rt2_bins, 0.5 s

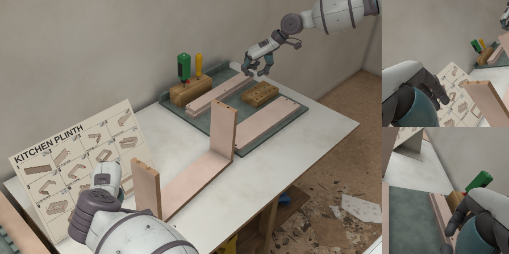R 724 -473 160, 7 2 -100, 79 62 7, 5, tips 24 40 133, 26 76 135, 9 54 92. L 707 419 301, 26 -30 -92, -60 70 -39, 50, tips 21 -23 153, 30 -94 154, 6 -93 155. Base. Camera 190 902 1078, 40 -66 -63, -85 -52 0

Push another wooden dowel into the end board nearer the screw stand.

0 122 76 75 127 127 131 245 128 128 128 128 128 128 128 128 128 128 128 128 128 128 128 147 128 128 128 128 128 128 128 128 128 128 128 128
